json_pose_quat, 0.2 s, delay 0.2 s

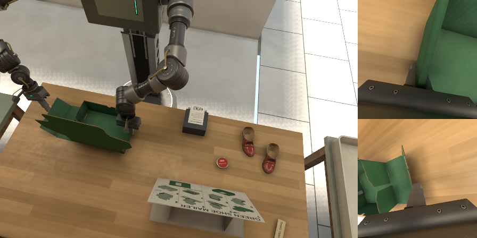R 505 -330 73, 28 32 -90, -8 -93 -36, 0. L 535 99 23, 19 -1 -98, -6 -100 -1, 10. Base. Camera 1002 375 1144, -47 -3 -88, -16 99 5
{"right": {"position": [0.505, -0.330, 0.073], "rotation": [0.176, -0.974, 0.066, -0.130], "gripper": 0.000}, "left": {"position": [0.535, 0.099, 0.023], "rotation": [0.000, 0.995, -0.029, 0.095], "gripper": 0.010}, "base": [0.000, 0.000, 0.000]}

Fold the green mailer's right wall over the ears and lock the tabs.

{"right": {"position": [0.510, -0.291, 0.054], "rotation": [0.326, -0.936, 0.068, -0.111]}, "left": {"position": [0.537, 0.099, 0.014], "rotation": [0.003, 0.994, -0.030, 0.107], "gripper": 0.009}}
